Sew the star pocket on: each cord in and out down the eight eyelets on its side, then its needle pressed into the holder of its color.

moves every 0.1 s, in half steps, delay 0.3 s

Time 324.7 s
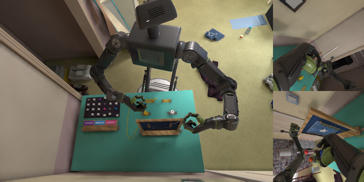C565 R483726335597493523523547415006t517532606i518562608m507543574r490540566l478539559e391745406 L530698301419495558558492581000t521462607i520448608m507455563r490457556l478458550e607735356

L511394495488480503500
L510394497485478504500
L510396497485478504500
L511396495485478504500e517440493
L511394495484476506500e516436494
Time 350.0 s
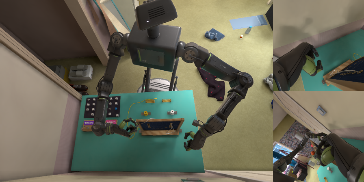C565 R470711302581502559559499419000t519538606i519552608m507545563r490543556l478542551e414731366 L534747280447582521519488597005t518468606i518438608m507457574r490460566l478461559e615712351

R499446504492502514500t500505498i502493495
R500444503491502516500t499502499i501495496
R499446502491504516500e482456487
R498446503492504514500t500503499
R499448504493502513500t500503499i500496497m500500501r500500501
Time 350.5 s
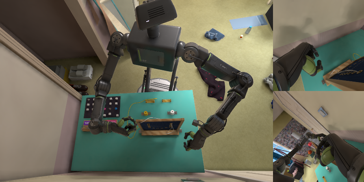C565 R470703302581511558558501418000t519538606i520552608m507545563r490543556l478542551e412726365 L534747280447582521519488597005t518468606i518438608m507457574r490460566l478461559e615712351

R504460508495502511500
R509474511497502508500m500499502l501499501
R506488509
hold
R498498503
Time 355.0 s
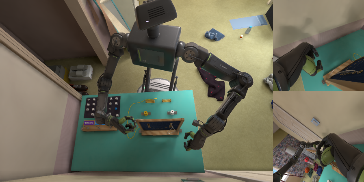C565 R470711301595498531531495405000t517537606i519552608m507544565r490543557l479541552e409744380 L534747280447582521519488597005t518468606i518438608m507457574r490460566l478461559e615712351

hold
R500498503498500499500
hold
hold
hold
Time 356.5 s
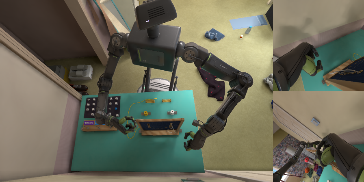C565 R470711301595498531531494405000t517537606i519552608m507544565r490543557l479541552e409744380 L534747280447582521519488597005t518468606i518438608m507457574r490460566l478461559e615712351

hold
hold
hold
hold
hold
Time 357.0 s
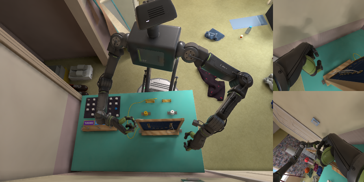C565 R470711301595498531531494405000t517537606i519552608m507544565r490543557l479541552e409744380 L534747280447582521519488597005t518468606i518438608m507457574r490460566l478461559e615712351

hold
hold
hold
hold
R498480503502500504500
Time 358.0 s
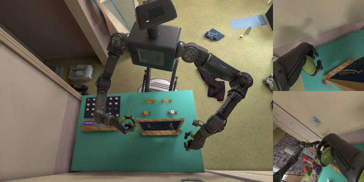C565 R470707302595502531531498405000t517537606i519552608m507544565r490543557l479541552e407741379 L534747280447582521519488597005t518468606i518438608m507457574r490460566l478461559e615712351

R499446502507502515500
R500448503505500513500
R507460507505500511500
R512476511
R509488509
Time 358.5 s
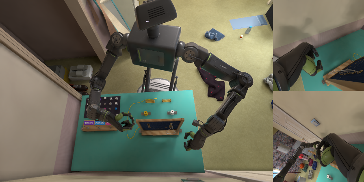C565 R470693301595513529528508404000t517537606i519552608m507544565r490543557l479541552e401729374 L534747280447582521519488597005t518468606i518438608m507457574r490460566l478461559e615712351

R502496504500500500500
hold
hold
hold
hold
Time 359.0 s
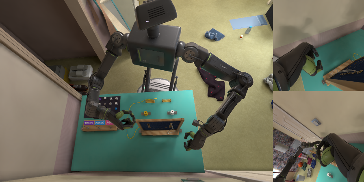C565 R472689302594516530528511405000t517537606i519552608m507544565r490543557l479541552e400724371 L534747280447582521519488597005t518468606i518438608m507457574r490460566l478461559e615712351

hold
hold
hold
hold
hold
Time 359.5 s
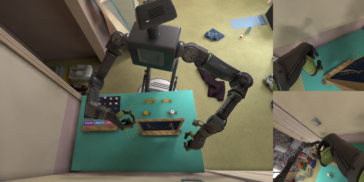C565 R472689302594516530528511405000t517537606i519552608m507544565r490543557l479541552e400724371 L534747280447582521519488597005t518468606i518438608m507457574r490460566l478461559e615712351

hold
hold
hold
R499498504501502488500
R499498504501504478500
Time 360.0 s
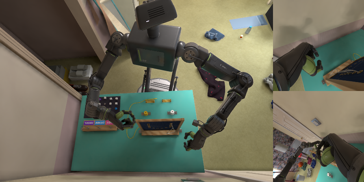C565 R472689302594516530528511405000t517537606i519552608m507544565r490543557l479541552e400724371 L534747280447582521519488597005t518468606i518438608m507457574r490460566l478461559e615712351

R499500504500504476500
R498500503501502478500e509526511
R498498503502500487500
R498498503501500496500
hold
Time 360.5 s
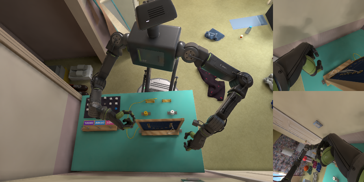C565 R472689303596502528527508404000t517537606i519552608m507544565r490543557l479541552e402730374 L534747280447582521519488597005t518468606i518438608m507457574r490460566l478461559e615712351

hold
hold
R496502502497500493500
R494510501495500489500
R496516502
R496518502498500496500
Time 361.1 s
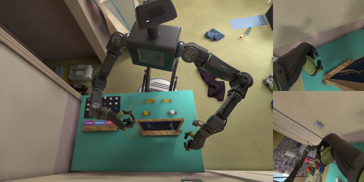C565 R472689303596498528528507404000t517537606i519552608m507544565r490543557l479541552e402732375 L534747280447582521519488597005t518468606i518438608m507457574r490460566l478461559e615712351

R497528500496500499500
R497540500t500504498i501496498m500500501r500500501l500500501
R496550499494500501500t500505497i501495497
R494554501493498500500t500506497
R494556501493498500500i501493496
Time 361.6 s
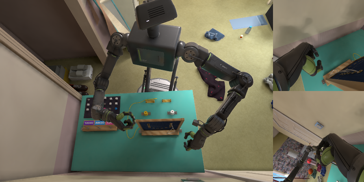C565 R471694302596494528528501404000t518537606i519552608m507544565r490543557l479541552e405737376 L534747280447582521519488597005t518468606i518438608m507457574r490460566l478461559e615712351

R496554502493500503500t499507497
R497550500493500503500t499507496i502492495
R497542500t499508496m500501499
R497528500i502491495r500500499l500500499
Rt499509495i502491494
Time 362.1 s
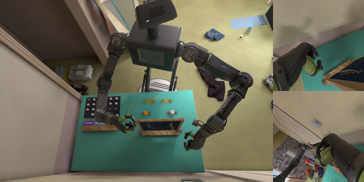C565 R470707302596497529529494404000t519538606i519552608m507544565r490542558l478541553e409744380 L534747280447582521519488597005t518468606i518438608m507457574r490460566l478461559e615712351

hold
hold
R493490507498504499500i502490493m500500499r500501499l500501499
R486468512500510497500
R480436518500516493500
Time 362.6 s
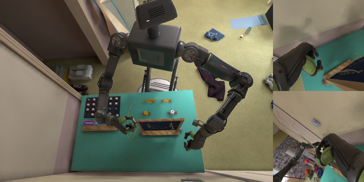C565 R470710301596497529529494404000t520538606i519552608m507545564r490542557l478541552e410744380 L534747280447582521519488597005t518468606i518438608m507457574r490460566l478461559e614712351

R477414523498520489500
R474400526499522487500
R474396526499522487500e456474513
R471396526498522489500e453466511
R471398526498522489500
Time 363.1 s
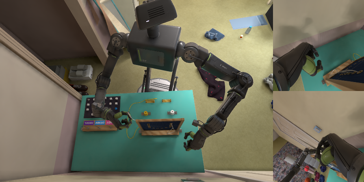C565 R466695304598491516516492402000t519538606i520552608m507545564r490543556l478542551e405744384 L534747280447582521519488597005t518468606i518438608m507457574r490460566l478461559e615712351

R470396528498520489500
R472396529500518490500
R472396529500518490500
R474396530500518490500
R472398532500518490500
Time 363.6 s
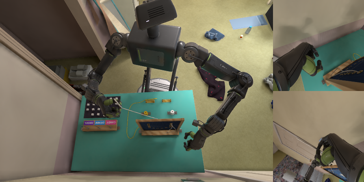C565 R459667311598481497495490401000t519538606i520552608m507545564r490543556l478542551e393735387 L534747280447582521519488597005t518468606i518438608m507457574r490460566l478461559e615712351

R472398532500518490500
R471398531501516488500
R471398531500516490500
R471398531500516490500
R472400532500516490500
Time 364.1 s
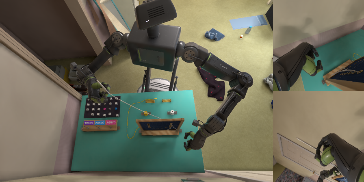C565 R452640318594473480477491403000t519538606i520552608m507545564r490543556l478542551e384719386 L534747280447582521519488597005t518468606i518438608m507457574r490460566l478461559e615712351

R474400533499514492500
R473398535500514493500
R471400533500514493500
R471400533499514492500
R472400532499514492500
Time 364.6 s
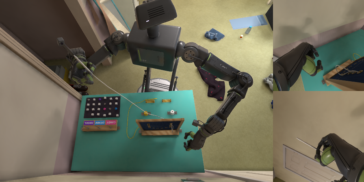C565 R445612325588466467463493407000t519538606i520552608m507545564r490543556l478542551e382702381 L534747280447582521519488597005t518468606i518438608m507457574r490460566l478461559e615712351

R474400533500514493500
R474400533500514493500e510414510
R471402533500514493500
R472408532500514493500
R476418530499512494500
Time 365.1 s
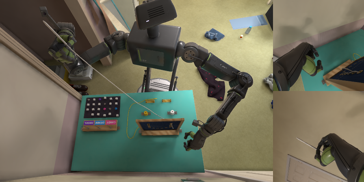C565 R436582333579459455449497414000t519538606i520552608m507545564r490543556l478542551e384675380 L534747280447582521519488597005t518468606i518438608m507457574r490460566l478461559e615712351

R482436522498510496500
R487456515500506497500
R493478510
R494490508
hold
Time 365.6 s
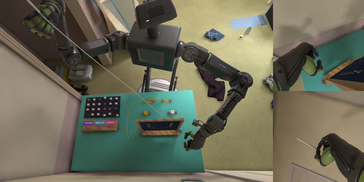C565 R431564339573456448441498419000t519538606i520552608m507545564r490543556l478542551e389660383 L534747280447582521519488597005t518468606i518438608m507457574r490460566l478461559e615712351

hold
hold
hold
R502514504501494498500 L495496504509494501500
R510536500504486501500 L489494502519488504500
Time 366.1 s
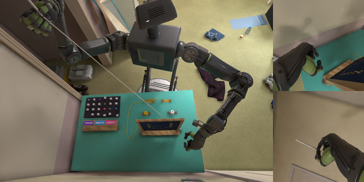C565 R431562339573456447441499419000t517538606i520552608m507545564r490543556l478542551e390657383 L534747279447582521519488597005t518468606i518438608m507457574r490460566l478461559e615712351

R517560493508478503500 L484494501527486504500
R527580490509470501500 L483494503529484504500
R534592487510466503500e482572487 L485494504529482504500
R535594488512466504500 L487494505530480506500
R537594492513466502500 L485492507530480506500
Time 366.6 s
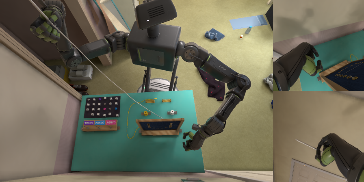C565 R434572338579458455451502413000t517538606i520552608m507545564r490543556l478542551e388663382 L531746280443577528511473596005t518468606i518438608m507457574r490460566l478461559e612714348

R540594492513466502500 L487492508530482506500
R539594491513468502500 L487494508528482505500
R540596489514470500500 L486494510529482504500
R541596490514470500500 L486494510531482505500
R540596492514472500500 L485494511531482505500
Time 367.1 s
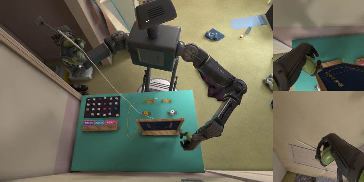C565 R445599335590464477480513403000t517538606i520552608m507545564r490543556l478542551e385684378 L527745281433564538497447585005t518468606i518438608m507457574r490460566l478461559e607716343

R542594493517474500500 L486494512530482506500
R545594493517476500500 L485494514528482505500
R546594494517476500500 L487494515528482505500
R546596494518478498500 L485494514530482506500
R546596494520480500500 L487494515531482505500
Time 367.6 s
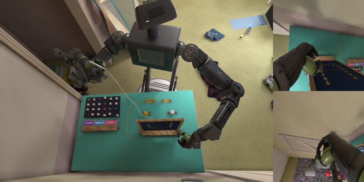C565 R456625333594465496506528404000t517538606i520552608m507545564r490543556l478542551e387705376 L523743284424550541487425565005t518468606i518438608m507457574r490460566l478461559e604717340

R546596494520480500500 L486494517529482504500
R545594495521482498500 L484494518528482505500
R548594498521484498500 L484494518528482505500
R548594498521486498500 L488494516525484506500
R550594499523488499500 L490494515519488504500
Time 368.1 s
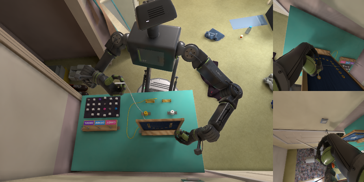C565 R469652330593463508525545414000t517538606i520552608m507545564r490543556l478542551e393724378 L519742287415535539481410538005t518468606i518438608m507457574r490460566l478461559e602719338

R550592499524490500500 L493496510510494503500
R550592499526490499500
R552592500526492499500
R552592500526494499500
R553592501526496499500
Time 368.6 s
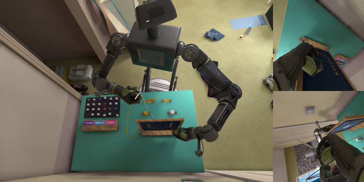C565 R483678329591459510535562430000t517538606i520552608m507545564r490543556l478542551e400739383 L517741290409525534481404520005t518468606i518438608m507457574r490460566l478461559e601720339

R554592504528498498500t502510495i501490494m500500499r500500499
R554592504530498499500
R554590504529500501500
R555588505529502501500
R555588505532504500500e541534525
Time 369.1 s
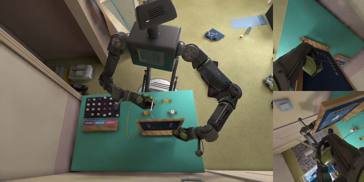C565 R497703328589455503540576449000t517538606i520552608m507545563r490543556l478542551e408750390 L517741290409525534481404520005t518468606i518438608m507457574r490460566l478461559e601720339

R557588506532506500500
R557586509533508502500
R555580510530508502500
R549572508528508503500
R538554505523508502500
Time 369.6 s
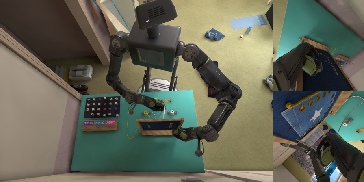C565 R515730328589457485539589475000t517538606i520552608m507545563r490543556l478542551e420761398 L517741290409525534481404520005t518468606i518438608m507457574r490460566l478461559e601720339

R524534505516506502500
R510516503
R502504504502500501500
hold
hold
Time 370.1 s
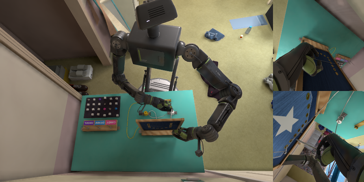C565 R524744328588461472537592489000t517538606i520552608m507545563r490543556l478542551e428765401 L517741290409525534481404520005t518468606i518438608m507457574r490460566l478461559e601720338

hold
hold
L500498503
hold
hold
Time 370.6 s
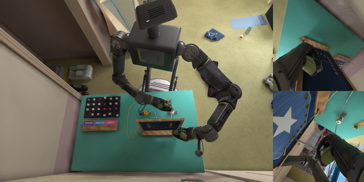C565 R524744328588462473537592489000t517538606i520552608m507545563r490543556l478542551e428765401 L516741290409525534481404520005t518468606i518438608m507457574r490460566l478461559e601720338

hold
hold
hold
hold
hold
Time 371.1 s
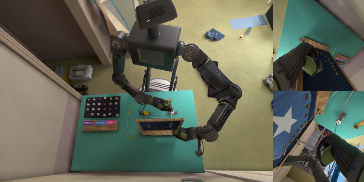C565 R524744328588462473537592489000t517538606i520552608m507545563r490543556l478542551e428765401 L517741290409525534481404520005t518468606i518438608m507457574r490460566l478461559e601720339

hold
hold
R496500495506494499500
R492502487508490499500
R493500483506492499500
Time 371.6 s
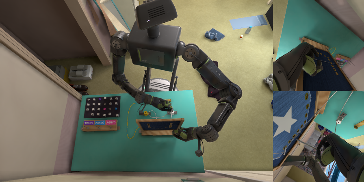C565 R524744328588462473537592489000t517538606i520552608m507545563r490543556l478542551e428765401 L517741290409525534481404520005t518468606i518438608m507457574r490460566l478461559e601720339

R496498482
R500498483497506500500
R506500482497514500500
R511500478494524501500
R511502474493532500500
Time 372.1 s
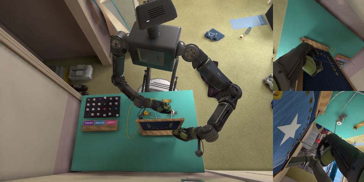C565 R523744323589462474537593494000t517538606i520552608m507545563r490543556l478542551e428763396 L517741290409525534481404520005t518468606i518438608m507457574r490460566l478461559e601720339

R511500474493534500500
R506498475494530501500
R494496471497520500500
R484496467500510500500e504494483
R480494466
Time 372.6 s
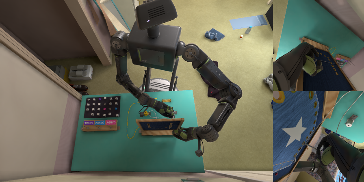C565 R525745315580460454534592479000t517538606i520552608m507545563r490543556l478542551e438766401 L517741290409525534481404520005t518468606i518438608m507457574r490460566l478461559e601720339

R482494470
R490494483
hold
hold
R498498503
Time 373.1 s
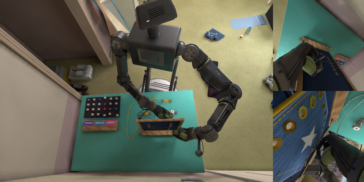C565 R522744307578460451533592478000t517538606i520552608m507545563r490543556l478542551e438765397 L516741290409525534481404520005t518468606i518438608m507457574r490460566l478461559e601720338

hold
hold
hold
hold
L490508507
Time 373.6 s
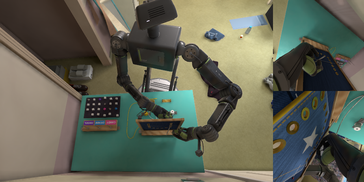C565 R522744306578460451533592478000t517538606i520552608m507545563r490543556l478542551e438764396 L517741290409525534481404520005t518468606i518438608m507457574r490460566l478461559e601720339

L480520510500502497500
L476522510
L476516510
L477512511
L480508510
L487502508
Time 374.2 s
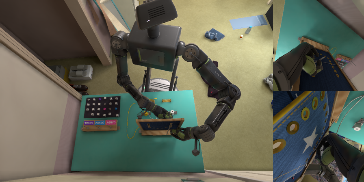C565 R522744306578460451533592478000t517538606i520552608m507545563r490543556l478542551e437764396 L514744291410526535480404520005t518468606i518438608m507457574r490460566l478461559e600721338

hold
hold
Lt500495500i501505500
hold
hold
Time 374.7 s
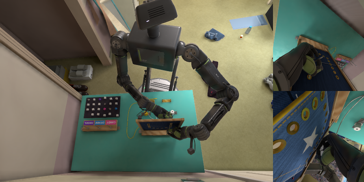C565 R522744306578460451533592478000t517538606i520552608m507545563r490543556l478542551e438764396 L510747293410526535480404520005t518468606i518438608m507457574r490460566l478461559e598723338

Li500505500
Li500505500
Lt500499500i500505500
Lt500502499i500500499
Lt501498497i501503497m500500499r500500499
